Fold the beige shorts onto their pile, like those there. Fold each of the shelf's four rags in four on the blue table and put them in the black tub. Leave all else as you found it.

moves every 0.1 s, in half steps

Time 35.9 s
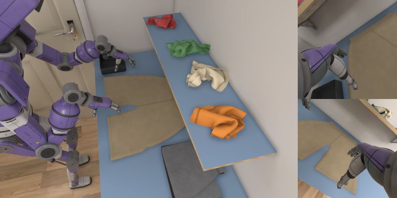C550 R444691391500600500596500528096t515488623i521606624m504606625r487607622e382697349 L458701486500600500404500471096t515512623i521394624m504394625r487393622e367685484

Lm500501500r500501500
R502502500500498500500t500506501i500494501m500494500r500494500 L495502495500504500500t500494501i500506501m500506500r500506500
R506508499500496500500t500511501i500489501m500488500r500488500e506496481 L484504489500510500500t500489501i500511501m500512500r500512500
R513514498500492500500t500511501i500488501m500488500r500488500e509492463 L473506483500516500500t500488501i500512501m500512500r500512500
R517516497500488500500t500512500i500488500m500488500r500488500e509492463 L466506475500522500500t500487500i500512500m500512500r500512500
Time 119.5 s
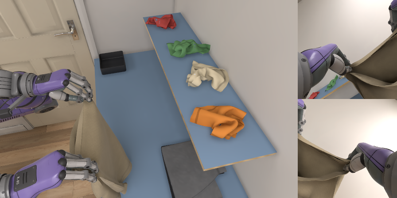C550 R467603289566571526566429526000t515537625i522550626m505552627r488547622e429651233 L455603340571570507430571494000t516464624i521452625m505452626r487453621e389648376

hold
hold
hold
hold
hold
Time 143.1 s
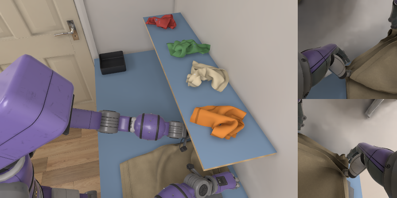C550 R579719315533594508591466522032t515523624i521570625m504571625r488568622e481667263 L567719366534594508409535478032t515477624i521430626m504429625r488433622e454669363

Rm500499500 Li500501500m500501500
Rt500501500i500499500r500501500 Lt500499500
hold
Rt500504500i500499500r500496500
Rt501509498i500496499m500498499r500495500
Rt501512498i500494499m500497499
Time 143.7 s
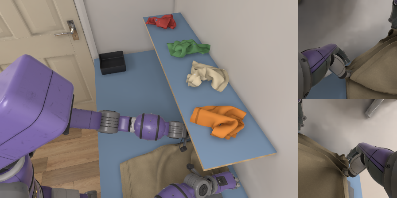C550 R579719315533594508591466522023t516530623i521567625m504568625r487566621e481667263 L566719366534594508409535478030t515476624i521431626m504430625r488431622e454669363

Rt500508498i500496499
Rt500501500i500499500r500498500
Rm500499501r500498500
Rt500496502i500501501
Ri500501501r500498500
Rt499497501
Rt500499500i500499500m500499500r500498500
R500500498r500498500
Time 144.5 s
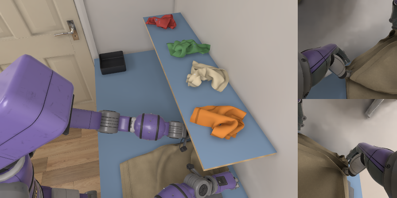C550 R579719315533594508591466522020t515530624i521565625m504566625r488561621e481667263 L566719366534594508409535478030t515476624i521431626m504430625r488431622e454669363

R503500494 L499500506
R505500487 L500500512
R508498479 L498498520
R509500473t499499500i500501500 L497498526
R511498474 L497496528
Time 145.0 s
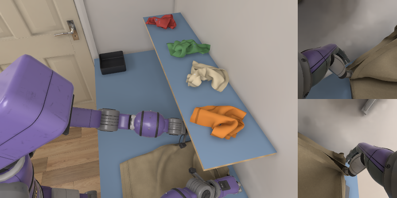C550 R580719311533594508591466522020t517530624i521565625m504565625r488560621e481667260 L566719370534594508409535478030t516476624i521431626m504430625r488431622e454669365

R511494472500500498500 L497494526
R511486474501500496500 L498484524501500496500
R506482479501500494500t496495500i500503500m500504500r500509500 L496476520503500493500t495500500
R506476481501500492500t494494500r500510500e500506469 L497474518503500493500t492500500
R503472482500500492500t492494500e500506469 L495474517503498493500t490500500e485504524
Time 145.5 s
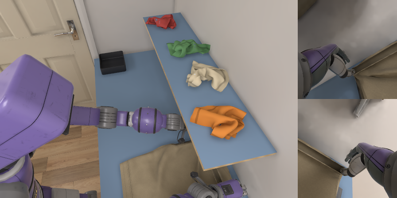C550 R582714307538592510590461522028t522525624i521568625m504568625r488569621e481669254 L566713374539592508411540479030t523476624i521431626m504430625r488431622e452669368

R501470484500500490500t490496500e494512468 L491472515504498491500t487499500
R495472485502500488500t488498500e487520469 L486474512504500489500t485499500
R487474483503500486500t486499500e480524466 L478476508506500489500t483499499
R481478482500500488500t485500499e478524465 L474480507506500489500t482499499
R479486480500500490500t484501499e480522468 L474486507506500491500t481499498
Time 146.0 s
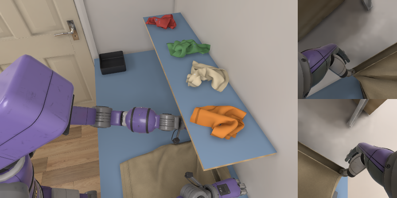C550 R578706306547587512585451520031t521522625i521569625m504569625r487570621e477674248 L562706373548587510415549479030t522476625i521431626m504430625r488431622e444674373

R481490480500500492500t483502498 L476490508503500493500t480499498
R483492483499500494500t482502498 L480490510503500494500t479499498
R489494484499500494500t482502498 L483494513505498497500t479499498
R497498483t482501498 L489498514t479499497
Rt482501498 L493502515504500501500t478499497
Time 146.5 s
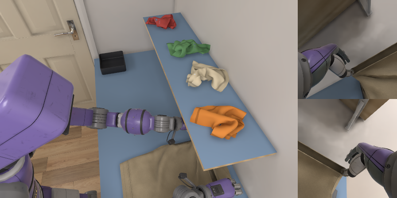C550 R574704305552584513582447519029t518524625i521569625m504569625r488570621e473678244 L559704371552585511418553479029t519475624i521431626m504430625r488431622e439678373

Rt482501497 L497502518t478499497
Rt481501497 Lt478500497
Lt478500497
Rt481500498 Lt477500497
Rt481500498 Lt477500496
Lt477500496
R507504485t480500497 L499504516t477500496
R506504491496500501500t480499497 L500504510
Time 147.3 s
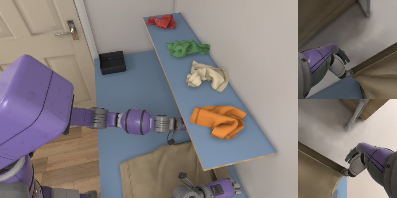C550 R574704306552585513582447519028t516525624i521569625m504569625r487570621e473678245 L559704371552585510418553480029t516475624i521431626m504430625r488431622e439678373

R507506497495500503500 L505506507503498505500
R508510501497498506500 L507510503503500507500t480501497
R514516501497498507500 L511516506502500509500t483501498
R519524497494500511500t487499498 L516522511500500512500t486502498
R521526496494500511500t489499498 L518526513500500512500t488502498
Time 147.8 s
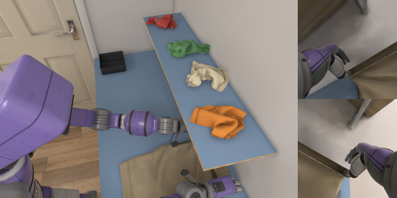C550 R576707309546588512586452520029t508525624i521569625m504569625r487570621e476675249 L562707369547588510415548479030t508475624i521431626m504430625r488431622e444676371

R523526494496498511500t492499498 L517528515500500512500t490502499
R521528494496498511500t493499499 L517526515500500512500t491501499
R520526493496500509500t494499499 L516524513500500510500t493501499
R519528497496500509500t495499500 L514528513500500510500t493501499
R519526497496500509500t495499500 L514526513500500510500t494501499
